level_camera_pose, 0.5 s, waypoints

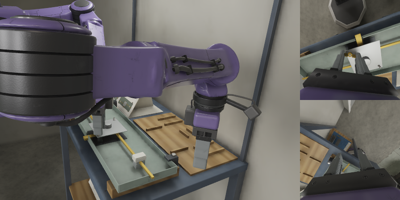R 134 312 468, 0 100 0, -27 0 -96, 49. L -152 389 721, 0 100 0, 2 0 100, 35. Base. Camera 483, 2 36 93, 100 -5 0
R533578367500600500473500404049 L462597430500600500502500600035 B500500500

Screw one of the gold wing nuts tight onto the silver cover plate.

R533578367501600500473500404049 L462597430500600500599500517000 B499500500
